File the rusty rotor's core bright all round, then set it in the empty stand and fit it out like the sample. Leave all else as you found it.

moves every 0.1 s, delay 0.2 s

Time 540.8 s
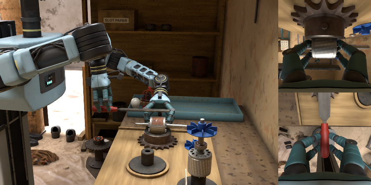C516 R467597531514598487493488401015t518485630i519516630m481517630r481484630e467525464 L518609529490544411599500489066t519540630i519457631m481457631r481540631e466567625

Lt500507501i500494500m500494500r500507500
R499499499 Li500498500m500498500
hold
Lt500499500
hold
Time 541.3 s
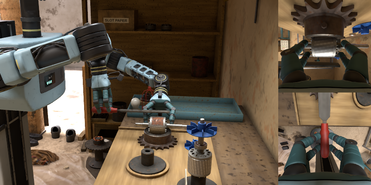C516 R467598531514598484493485401015t518485630i519516630m481517630r481484630e467526466 L518609529490544411599500489081t519549631i519451631m481451632r481548631e466567625

L498499499
hold
Rt501531482r500548452 L498499498
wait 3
R499504500495501500500 L500495508500499499500t500506500i500494500m500494500r500506500
R499508501491502500500 L500491516500498499500
R499512501490502502500 L501488523r500506500
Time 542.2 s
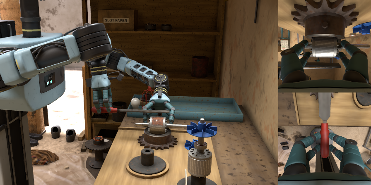C516 R467598531514598484493485401015t519485630i519516630m481517630r481483630e467526466 L518609529490544411599500489081t519548631i519451631m481451632r481548631e466567626

R499511501493501504500 L501488523
R499508499497501506500 L500491516t500501500
R502505497501501507500 L500494508
R514501493508501505500 L499495503503500500500
R527500489515500502500 L500495502505500499500
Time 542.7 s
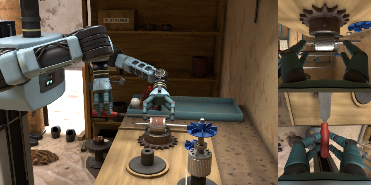C516 R467602531509596473492474404015t519485630i519516630m481517630r481483630e467529472 L519605537493544410600499491092t519554631i519446631m481446632r481554631e462564630

R537500485522500500500 L500494502507500499500
R541501483525500499500 L500493501507500499500
R542502482528500499500 L500492501507500499500
R535502484528500499500 L499492502507500499500
R506501491518500498500 L499492502507500500500
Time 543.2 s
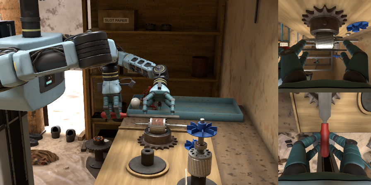C516 R479602527509600499493499400015t519485630i519516630m481517630r481483630e468532451 L519603538493551414600499491093t519554631i519446631m481446632r481554631e462561631

R472500500505501498500 L499492502507500500500
R446500508495501502500 L499492502507500500500
R441500510493500505500 L499491502507500499500
R469501503501499505500 L498491502507500499500
R503502494512498503500 L499491500507500499500
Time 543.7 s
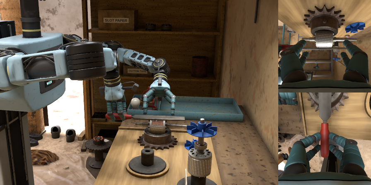C516 R475602526512598514492515401015t519485630i519516630m481517630r481483630e467533445 L519600540493559420600500491093t519554631i519446631m481446632r481554631e463558631

R530503487521499501500 L500491497508502498500
R540504484525499500500e481527446 L500491496509504497500
R542506484528499500500e477532448 L500490495510508495500e512491491
R536507486527499498500 L499490496511510494500e514488489
R506504492517501496500 L499489495511512494500e516489486
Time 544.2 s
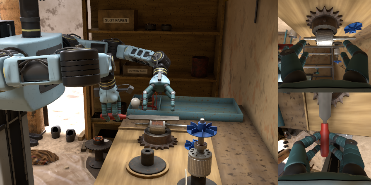C516 R479603524511593535493536407015t519485630i519516630m481517630r481483630e462540428 L519597539493569428599498488093t519554631i519446631m481446632r481554631e465555629

R471500499503503495500 L498491494512512494500
R445495507492504496500 L498492493511512494500
R439492509488502498500 L497493493510512494500
R455493506491501499500 L498495495507508495500
R476495502495500500500
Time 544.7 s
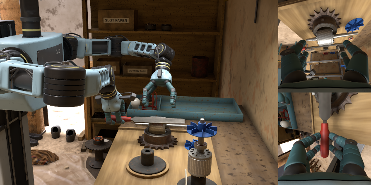C516 R474603523519587546493548412015t519485630i519516630m481517630r481483630e459542424 L519593537488581442595493471093t519554631i519446631m481446632r481554631e472551623

hold
hold
R499499500
hold
hold
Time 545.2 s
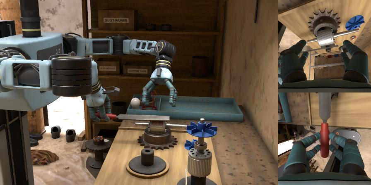C516 R466602523519590540493542410015t519485630i519516630m481517630r481483630e461540426 L519592536488584446593491465093t519554631i519446631m481446632r481554631e473551622

hold
R499499500
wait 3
R499502503500498505500 L498498497503505499500
R502504505503496509500 L498496495506510497500
R514505501511496507500 L498495492509513495500
R527505494519497502500t499530484i500453462 L499495491509513494500
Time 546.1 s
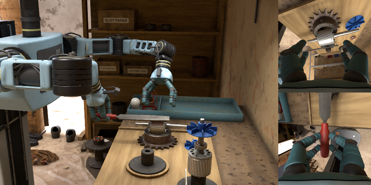C516 R466603524516590540493542409015t519485630i519516630m481517630r481483630e461541427 L518592536487584448592491462093t519554631i519446631m481446632r481554631e474550621

R536507488524498499500 L498495490509513494500
R540509487526499499500e470527465 L498496491509512494500
R541510488528499499500e471530472 L499496492509512494500
R536510490527499498500e474531479 L499497494508512494500
R507507495517501498500e480519485 L499497494507513494500
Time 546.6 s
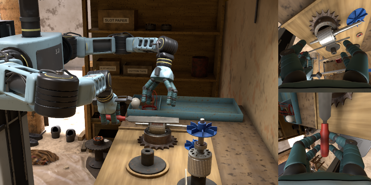C516 R478604522513575565494566425015t518485630i519516630m481517630r481483630e450552413 L518591533486592463582490444093t519554631i519446631m481446632r481554631e480547613

R472503502504501498500 L498497494507513494500
R445498509494499501500 L498497495507513494500
R440497512493497503500 L497497495506513494500
R468499507500496503500 L497497495506513495500
R501504500510496502500 L498498494506512495500
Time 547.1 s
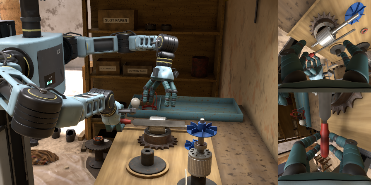C516 R475606521516565574495576435015t518485630i519516630m481517630r481483630e444556408 L518590530488596476569491428093t519554631i519446631m481446632r481554631e483544607

R528507495518497500500 L499499494505512496500
R539509493523498499500 L499499494505512496500
R542511494525498498500 L499499496505513496500
R537510495525499497500 L498498496504513495500
R507506499516500498500 L498498497504513495500
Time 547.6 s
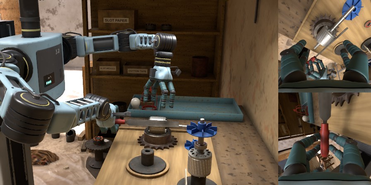C516 R479607520515549586496587451015t518485630i519516630m481517630r481483630e439562406 L517589528491599486554493416093t519554631i519446631m481446632r481554631e485543601

R475501504504501499500 L498499497504513496500
R451496509495499501500e506465491 L498499498503513497500
R446494510492496502500e515454494 L498499498503513497500
R468497507498495502500e507481498 L499499498502512497500
R495500504504496501500 L499500498502511497500
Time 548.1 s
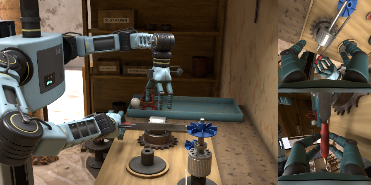C516 R476609519518537591497593463015t518485630i519516630m481517630r481483630e435562403 L517589526495600494536496407093t519554631i519446631m481446632r481554631e486541598

R515504502511496499500 L499500498502510498500
R527505499515497498500 L499499498502511498500
R532507497519497498500 L499499499502512498500
R536508498522498498500 L499500500501513498500
R532507498522499498500 L499503501501513498500
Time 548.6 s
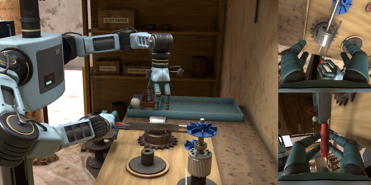C516 R477610519516528595499596472015t518485630i519516630m481517630r481483630e428578405 L517589525497600498519498402093t519554631i519446631m481446632r481554631e487541595

R520504497515503498500 L499510501501513499500
R504500492507505499500 L499517500501513499500
R489497482500504499500 L498523500500514499500
R477494470495502499500 L498525500500512499500
R467491462492500500500 L498525500
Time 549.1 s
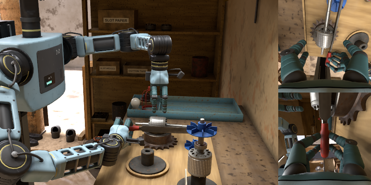C516 R487612516521506598500600494015t518485630i519516630m481517630r481483630e420590411 L517593524499600500499500400093t519554631i519446631m481446632r481554631e487543595

R467489465491499501500 L499521500500503500500
R476492478
R488495491
L500501502
hold
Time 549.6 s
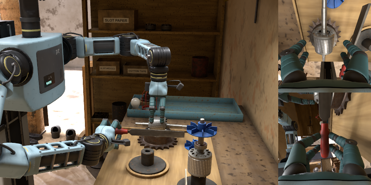C516 R476609503522516596499599484015t518485630i519516630m481517630r481483630e410578400 L517601524499600500490500400093t519554631i519446631m481446632r481554631e487546595

R499499501500500499500 L499500501
hold
hold
hold
hold
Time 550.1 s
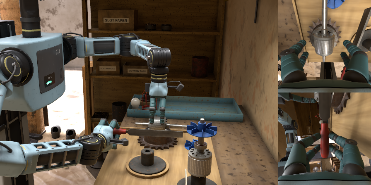C516 R476609502522516596499599484015t518485630i519516630m481517630r481483630e410578400 L517602524499600500490500400093t519554631i519446631m481446632r481554631e487546595

L500499502
hold
hold
L499500501
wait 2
R499496489491497500500 L499506501t500497500i500503500m500502500r500497500e501500499
R499492476482495500500 L499512501500501500500t500496500i500504500m500503500r500496500e501502498
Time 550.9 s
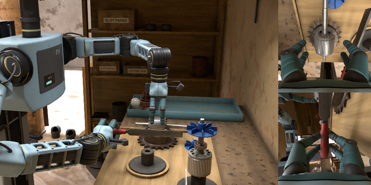C516 R476609502522516596499599484015t518485630i519516630m481517630r481483630e410578400 L517602525499600500490500400093t519554631i519446631m481446632r481554631e487546595

R499488463472492500500 L499517501t500496500
R499487456467490500500 L499519500t500496500i500504500m500503500r500496500
R499487452464488499500 L499517500t500496500i500504500m500503500r500496500
R499489451463486497500 L499515501500500500500t500496500i500504500m500503500r500496500
R499491452464483495500 L499509501t500496500i500504500m500503500r500496500
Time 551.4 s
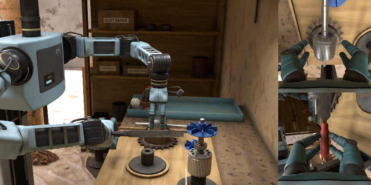C516 R476605488511550586504586449015t518485630i519516630m481517630r481483630e411561395 L517608524499600500489500401083t519549631i519450631m481449632r481550631e487548595

R499493453466480494500 Lt500496500i500504500m500503500r500496500
R499494455469477493500 Lt500496500i500504500m500504500r500496500
R499496457471474491500 Lt500495500i500504500r500496500
R499499461474471490500 Lt500495500i500504500m500504500r500496500
R499502464476469490500 Lt500495500i500505500m500504500r500496500
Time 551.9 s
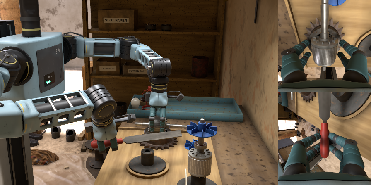C516 R475603466497585553531551420015t518485630i519516630m481517630r481484630e414556394 L517611524499600500489500401071t519543631i519455631m481453632r481545631e487549594

R499506469479467490500 Lt500495500i500505500r500496500
R498510474482466489500 Lt500495500i500505500m500504500r500496500
R498514480485465489500 L499500501t500501500i500505500m500504500r500495500
R498517486488464489500t501531483i500453461m500452458r500548453 Lt500501500i500499500r500495500
R498520491491463490500 Lm500504500r500495500
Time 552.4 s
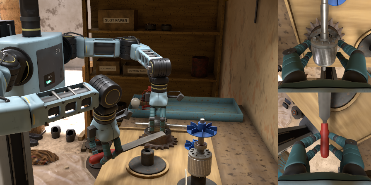C516 R475607452495597523573520435015t518485630i519516630m481517630r481484630e416556395 L517611524499600500489500401062t519538631i519460631m481458632r481539631e487549594

R498522495493462491500 Lm500504500r500501500
R498525497495464491500 Lm500504500
R498528498496468492500 Lt500492499i500513499m500512499r500487499
R499528499497478494500 Lt500475494i500538490m500537490r500462489
R499524499498488497500 Lt500461486i500556475m500555474r500444473
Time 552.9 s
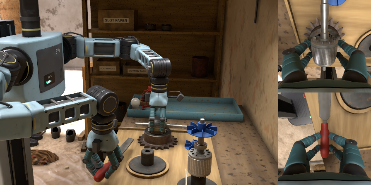C516 R475618449499599511598503481015t519485630i519516630m481517630r481483630e416558395 L517611525499600500489500401063t519539631i519460631m481461632r481539631e487549595

R499515500 Lt500459484i500558469m500558468r500441467
Lm500558468r500443468
hold
hold
R499500501t500517493i500472485m500470484r500531482 L499487501499501499500
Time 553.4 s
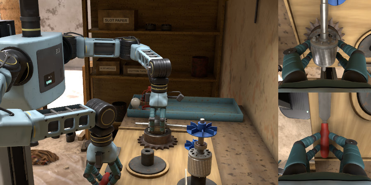C516 R475624448501600509600500492015t519485630i519516630m481517630r481483630e416560395 L517611524499600500489500401057t519536630i519462631m481462631r481536631e487549594

R499499501500500500500t500501500i500501500m500501500r500499500 L498475499499503498500
Rt500498500i500502500m500502500r500498500 L497462493496510494500
R498497501t500496500i500504500m500504500r500496500 L494458486493517490500
R498489500t500488500i500510500m500510500r500490500 L492461481491524486500
R500478499502502499500t500485500i500513500m500514500r500487500 L491471478490528483500
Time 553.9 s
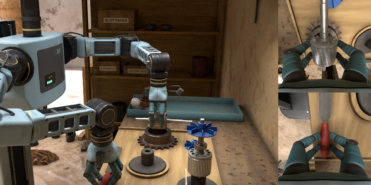C516 R475624449501600509600500492021t519482630i519520631m481520630r481480630e416560395 L517603522504600496480497402057t519536630i519462631m481462631r481536631e487546596

R503464495506506497500t500489500i500510500m500509500r500490500 L492480478489529482500
R506453490512512495500t500495500i500505500r500495500 L492485477488529482500
R509448485517517493500 L491486477487529483500
R511447481522521492500 L491486477487529482500
R512448479524523491500 L491488475484527482500
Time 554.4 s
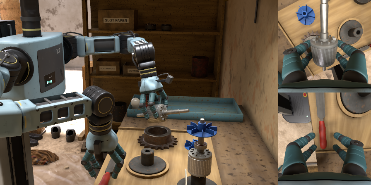C516 R477609446507598520598497480045t519469631i519530631m481531630r481469630e409553393 L515595512523594475440493420057t519535630i519462631m481462631r481536631e486545601

R513449479524524490500m500500501 L491490474481524481500
R512452481523523490500e466483502 L491491473477521482500
R511457483520520491500e471489504 L491492473475518482500e490520518
R508465486517516493500 L492493473472515483500e490525516
R506474490513512495500 L491493472469513484500e489531513
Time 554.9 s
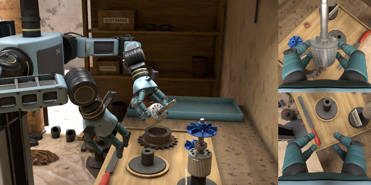C516 R484588438530584545585497448045t519469631i519530631m481531631r481469630e393544393 L512591499532574441414496448057t519535630i519462631m481462631r481536631e483551607

R503485494508507497500 L490495472468511486500
L490496472467511487500
L490496472468511487500e480564494
L490497473469510487500e475570486
L492498477473508489500
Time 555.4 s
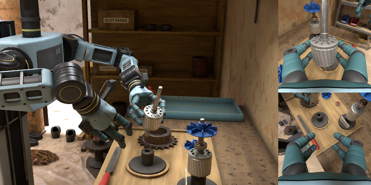C516 R486581435539577551579501439045t519469631i519530631m481531631r481469630e388542394 L509589484531531410406497467057t519535630i519462631m481462631r481536631e477569609

L494498482478505491500
L496498490486503494500
L497498496
hold
L498498501499500500500
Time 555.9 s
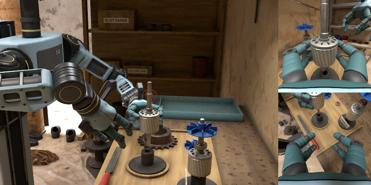C516 R486581435539576551579501439045t519469631i519530631m481531631r481469630e388543394 L507588477525500403403501475057t519535630i519462631m481462631r481536631e470587603

hold
L498497501
hold
hold
R499498503
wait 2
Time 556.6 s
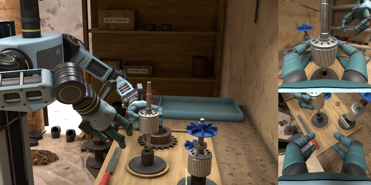C516 R486581435539577551579501439045t519469631i519530631m481531631r481469630e389543394 L507588477525500403403500475057t519535630i519462631m481462631r481536631e470588603

hold
L498503502500500501500
L498509502
L498515502
L498516502
